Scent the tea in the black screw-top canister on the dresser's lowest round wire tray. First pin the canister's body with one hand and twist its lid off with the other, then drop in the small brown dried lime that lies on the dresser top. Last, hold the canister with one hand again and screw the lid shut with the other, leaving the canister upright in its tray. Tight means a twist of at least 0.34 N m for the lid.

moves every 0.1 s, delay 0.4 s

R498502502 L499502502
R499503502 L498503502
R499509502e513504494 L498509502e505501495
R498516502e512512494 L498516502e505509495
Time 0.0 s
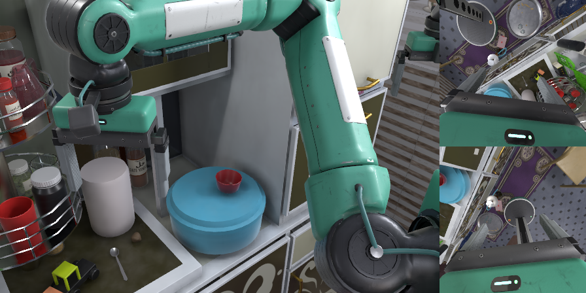C532 R609590445500600500599500489110e690549413 L464583357500600500401500512110e529539422

R498522503e512517494 L498522502e505513495
R498526503e513519495 L498526502e505515496
R499526502e513519495 L499526502e505515496
R499524502e513518495 L499524502e505515496
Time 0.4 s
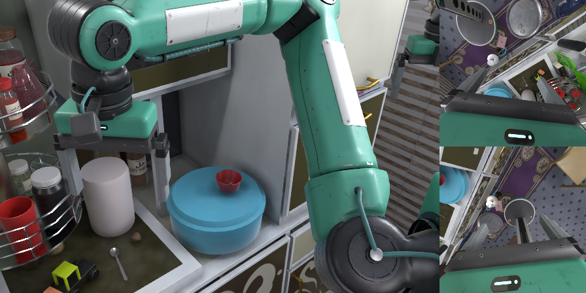C532 R609593445499600500599500489110e690551413 L464586357499600501401499512110e529540422

R499521502e512517494 L498522501e505513495
R498520502e512517494 L498521501e505513495
R498520502e512516494 L498521502e506513496
R498520502e512516494 L498520502e506513496
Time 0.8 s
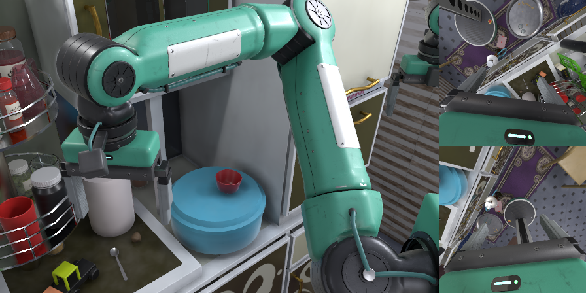C532 R609603445500600500599500489110e690560414 L464597357499600501401499512110e529550423

R499521502e512516494 L499520502e506513495
R499521502e512516494 L499521502e506513495
R499519502e512516494 L499520502e505513495
R499514502e511513493 L498514502e506511494
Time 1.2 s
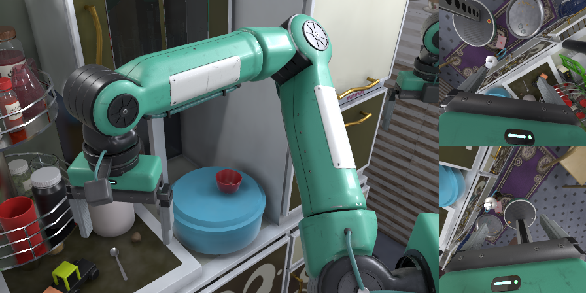C532 R609612445499600500599500489110e690569414 L464606357499600501401499512110e529559423

Re510507493 L498507501e506504494
hold
hold
hold
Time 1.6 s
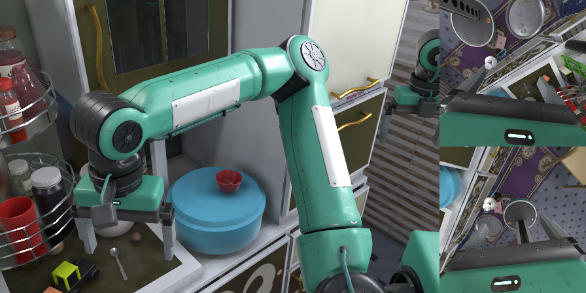C532 R609620446499600500599501489110e690578414 L464614357500600501401499512110e529567423

R498503502
L498503503
L494506503499503502500
L488509503499508505500
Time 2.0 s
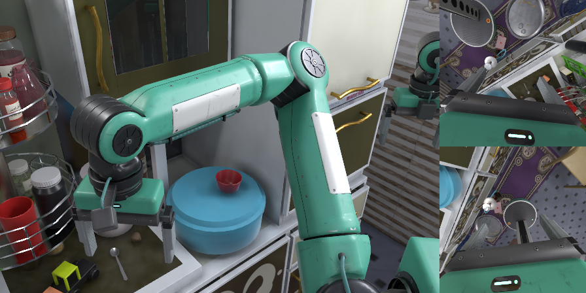C532 R609621445499600500599500489110e690581413 L464614357499600501401499512110e529570422

L484512504499512507500
L481514506498514508500
L479515507498515509500
L479514509498516510500
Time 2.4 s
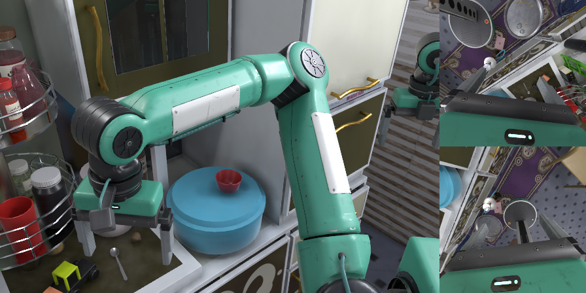C532 R609621445499600500599500489110e690581413 L462616357496600500402496518110e530570422

L480513510498515510500
L480512511498515510500
L480511512498515511500
L480510514498515511500
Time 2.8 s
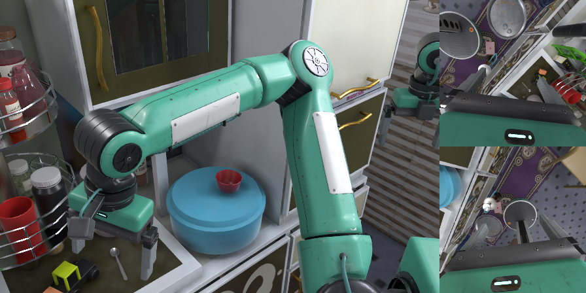C532 R609621445499600500599500489110e690581413 L455621359484599500408486537110e531570422

L480509516497515510500e514488491
L481509517497515510500e514488490
L481508518498515511500
L481507519498514511500
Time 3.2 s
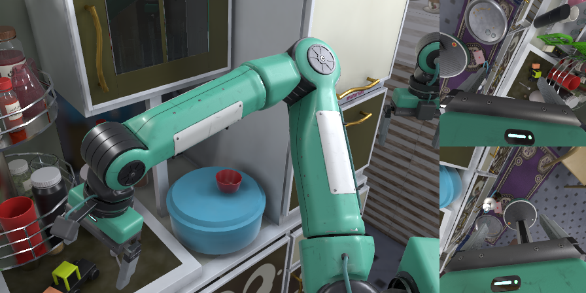C532 R609621445499600500599500489110e690581413 L446626364469595503423473558110e534568421

R499501502 L481506522497514511500
L482506524497514511500
L483505525497514512500
L483504526496514512500
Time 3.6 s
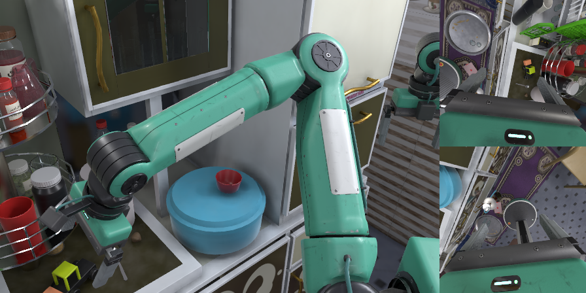C532 R609621445499600500599500489110e690581413 L438629371455589508443465574110e536566419

L483503528496513512500
L483502529496513512495
L483502532496513512500
L483502534496513513496
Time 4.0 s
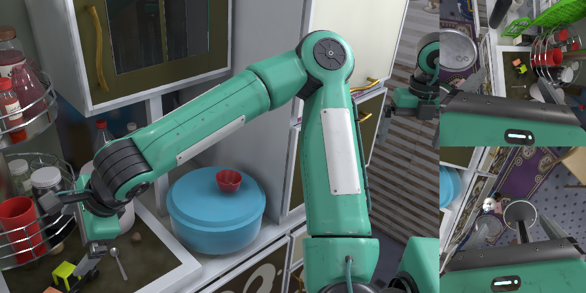C532 R609621445499600500599500489110e690581413 L431630381443580515468461586110e538564418

L484501536496512513500
L485501538495511513497e512510510
L486502540495511514500e513517514
L485502542495510515497e514525519
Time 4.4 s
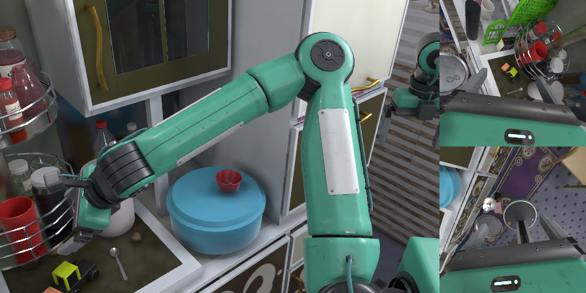C532 R609621445499600500599501489110e690581413 L423631396431568524496463593103e539566420

L485503544494509515500e515532522
L486504545494508515497e515538523
L485507545494506516500e516547525
L485510545494505517500e515555524
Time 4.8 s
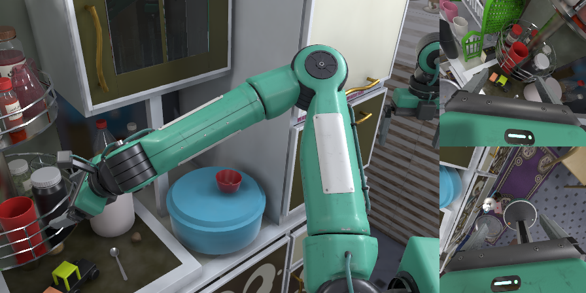C532 R609621445499600500599501489110e690581413 L417630413422555531518472594097e541577429

L486514543495503517500e516562521
L487517539496501517500e515567517
L490516530497500513500
L493513518498500509500e511543505
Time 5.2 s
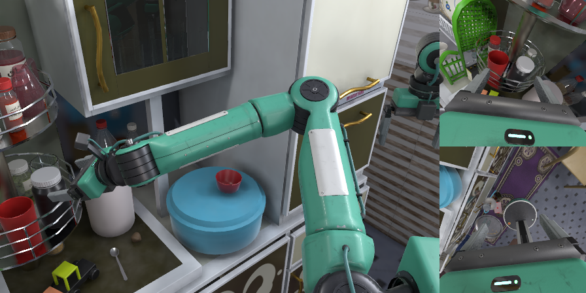C532 R609621445499600500599501489110e690580413 L411633433414538535533488594094e544600440

L496509508499500505500e510526502
L498504504e508506500
Le507495499
hold
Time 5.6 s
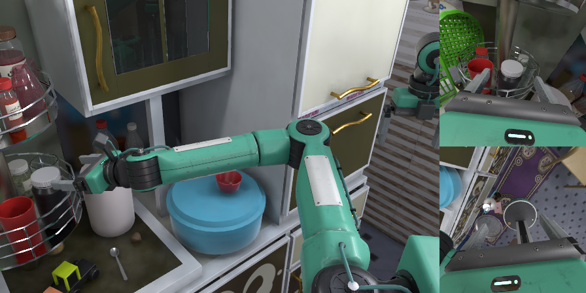C532 R609621446499600500599500489110e690580413 L408638445409523534535498594094e546622445

hold
hold
hold
L498503501
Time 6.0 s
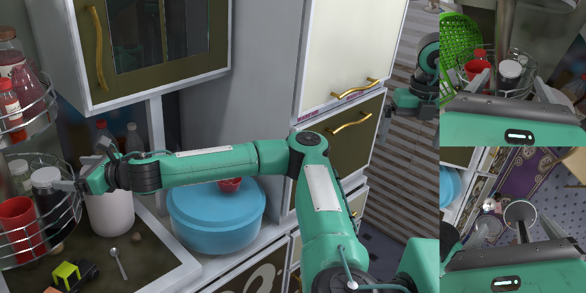C532 R609621445499600500599501489110e690581413 L407640446408521534535500594094e547630446

L497504502
L497504503
hold
L499503502
hold
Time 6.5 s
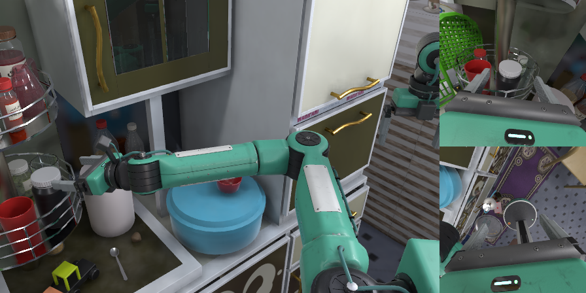C532 R609621445499600500599500489110e690581413 L407639446408521534535500594094e546630446

hold
L494505502
L488508503
L479512506
L470514509e482502500
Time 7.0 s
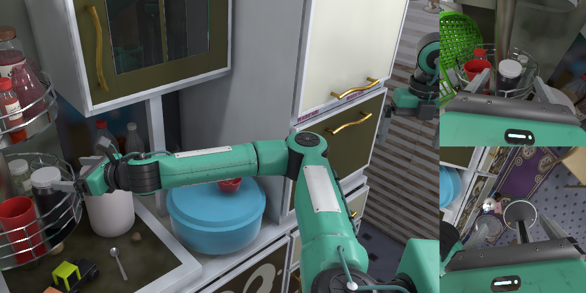C532 R609621445499600500599500489110e690581413 L407640446408521534535500594094e546630446

L468513511e478500499
L472511510e484500499
L480508508e490497499
L486505507
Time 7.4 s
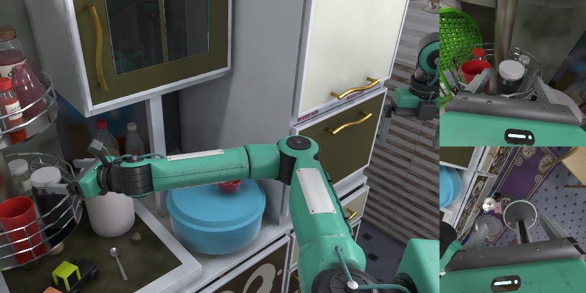C532 R609621445499600500599501489110e690581413 L401643448408521534535500594094e541633446

L491503505
hold
hold
L499502501500500500460
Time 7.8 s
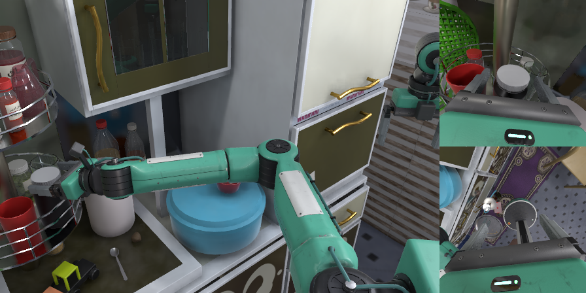C532 R609621445500600500599500489110e690582413 L389647451408521534535500594094e529635445

L499502501500500500460
L498502502500500500460
L498503502499500500490
L498502502500500500490
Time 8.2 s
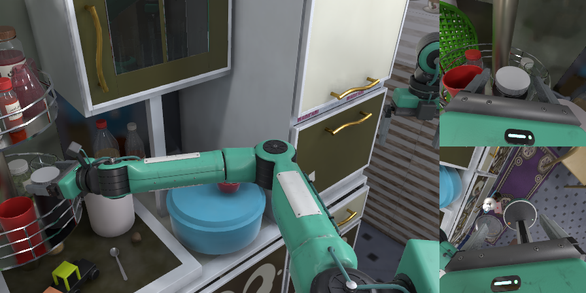C532 R609621445499600500599500489110e690581413 L389647451408521534535500594088e529635445

L498498502500500500490
L498491501
L499481501
L500473501e508465499
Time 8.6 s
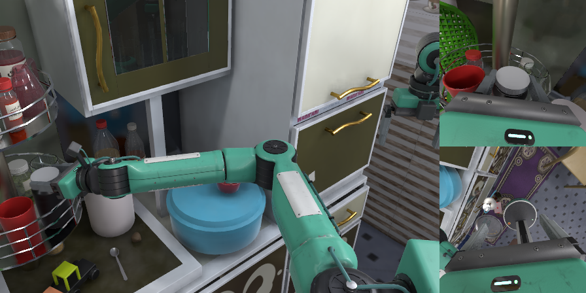C532 R609621445499600500599501489110e690581413 L389647452408521534535500594066e529635445

R497505504500498501500 L500465502e508456497
R493511507501495502500 L499460502e508454495
R488520511502491503500 L499462502e508456493
R482528515504487504500 L499471501
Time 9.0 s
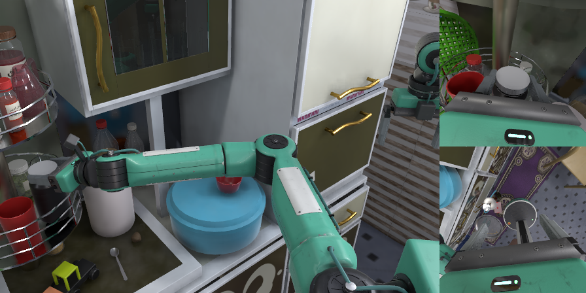C532 R609621446500600500599500489110e690581413 L388640452408521534535500594066e529631445

R479533516504484505500 L504478500
R478532514504483506500 L510483499
R479532512505484507500 L517489496
R479532509505484507500e510518506 L522495493500501500500e529487499
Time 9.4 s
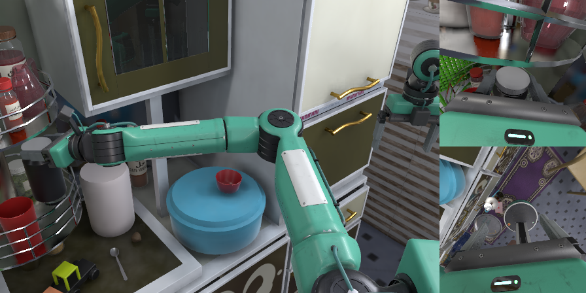C532 R606627448496600502600504499110e690584415 L389623451408521534535500594066e529614443

R478532506505484507500e510518505 L529500490500505499500e531488498
R477531504506485508500e510519505 L534503488500510498500e532489498
R476531502506485508500 L535507488499514497500e526487496
R476530499506485508500 L533509490499515496500
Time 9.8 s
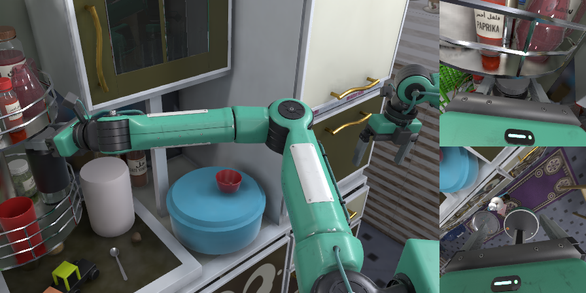C532 R596641454485599507596513525110e688595421 L395616449408521534535500594066e534607442

R475531497506485508500 L534517494499516496500
R474530495507486508500 L538527498499517496500e517492497
R474530493507486509500 L540534502499517496500e516493497
R474529491507487510500 L540536503499517496500e514496498
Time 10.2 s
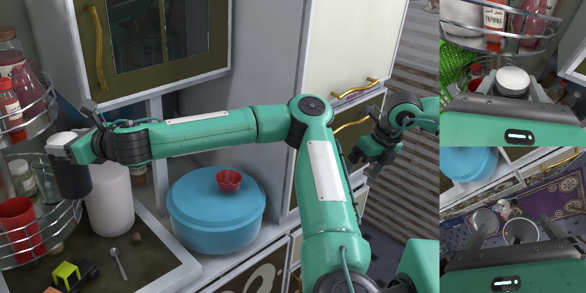C532 R587655454472595510585520548110e688605425 L410617443416524548550499587066e543605442

R473529489507488510500 L540538504498516497500e514500499
R471529487508488511500 L540539504498515497500
R470528486508488512500 L540540504499515496500
R469528485508489512500 L540540504499515496500e511507501
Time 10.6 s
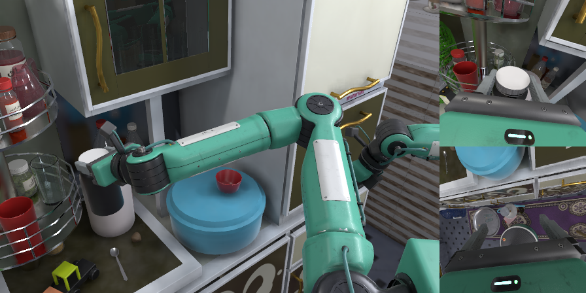C532 R576667451457589512569524568110e687617428 L428628442432529567569497572066e548604441

R468527484509491512500 L539539505499514496500e511506500
R467527483509491513500 L539540505499514497500e511508501
R465527484508492514500 L539540504499514497500e506497499
R464526486508494515500 L539540503499514496500e498478495
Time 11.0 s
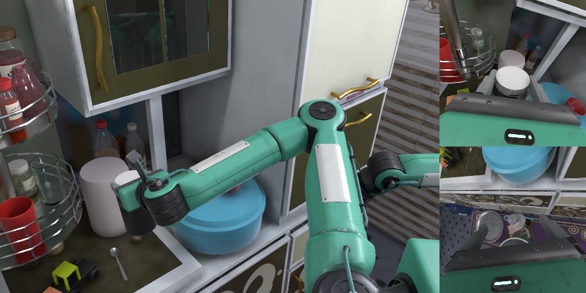C532 R563679445440579513551525582110e685629430 L446644442450533580584494555066e551608442

R463526488508495515500 L539541503498514496500e491469492
R463525490508496516500 L539540504498514497500e486470491
R462524493507497516500 L539540504499514497500e481474493
R461525497507499517500 L540540504499514496500e477479493
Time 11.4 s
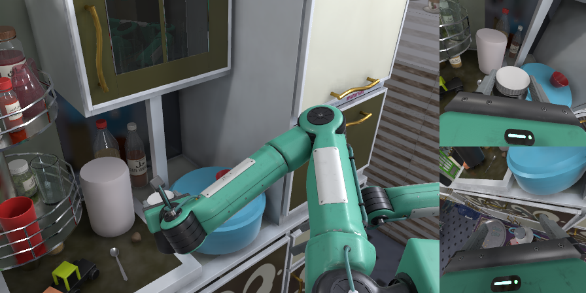C532 R546692436422560515534521592110e678650430 L466663443471536589593490534066e552609443

R461524500506500517500 L537537504499513496500e484493497
R462523504505500516500 L534534504499512497500e497509503
R471518506504501513500e483549467 L526528503499509498500
R481514506502501509500e489537472 L519521503499507498500
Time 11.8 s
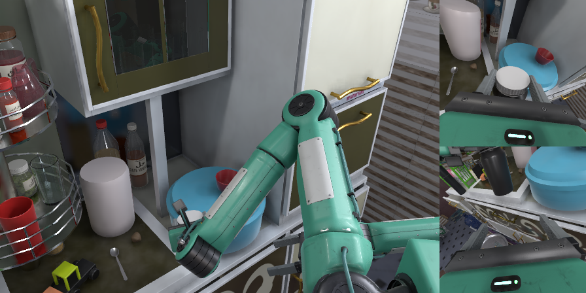C532 R532701432410541516525518595110e672669426 L482677444488538592598487518066e545602441

R490509505501501505500e497520484 L511512501
Re503509493
R498502502 L500503501
hold
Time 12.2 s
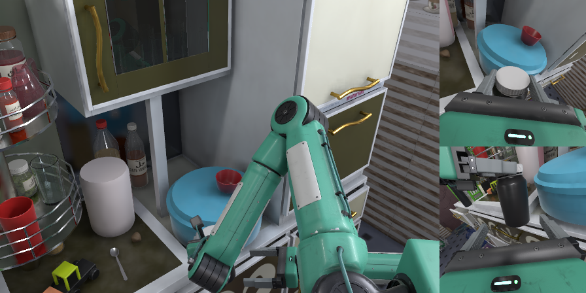C532 R517709433404519518521516596110e660693413 L495690445504539592599484503066e540606442

hold
hold
R498503502
R498504503
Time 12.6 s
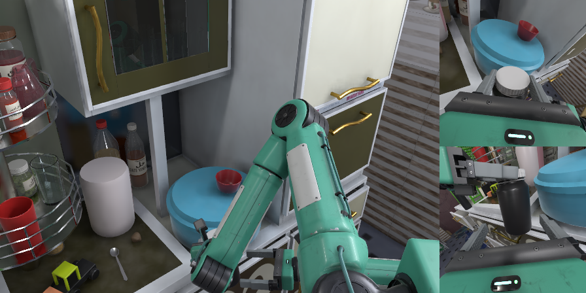C532 R516710434403516519522516596110e658697410 L497692445506539592599483501066e540608443

R498504503
hold
hold
R495501504 L501498502
R490499507 L504495502
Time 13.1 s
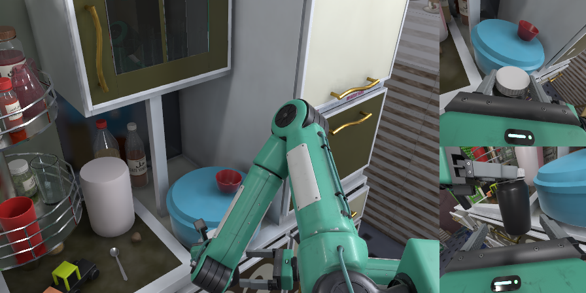C532 R516711434403516519522516596110e657697410 L497692445506539592599483501066e540608443

R481499509 L505494502
R474501511 L505495502
R473503509 L502498502500501499500
R476504507
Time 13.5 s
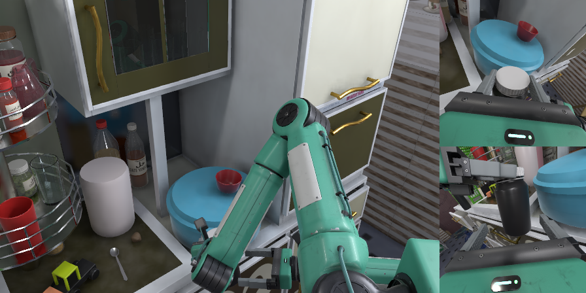C532 R514710435403516519522516596110e656696410 L498691445506539592599483501066e541608442

R482504506
R488504504
R494504502
hold
